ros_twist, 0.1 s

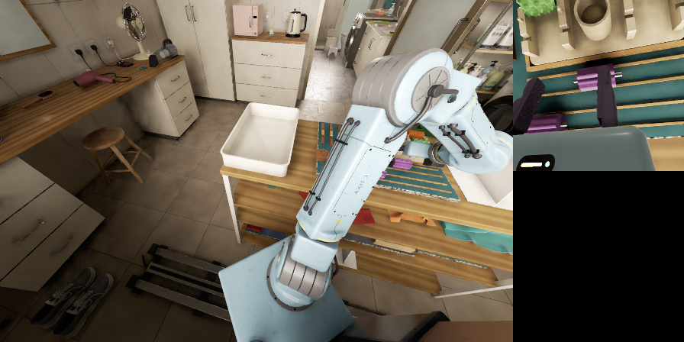R 171 -531 102, 58 -48 -66, -63 -77 1, 66. Base. Camera 11 151 494, 60 -28 -75, -43 -91 0

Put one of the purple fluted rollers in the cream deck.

twist: {linear: {x: -0.043, y: 0.221, z: -0.012}, angular: {x: 0.05, y: 0.05, z: 0.04}}
gripper: {position: 0.066}
cmd_vel: {linear: {x: 0.000, y: 0.000}, angular: {z: 0.00}}
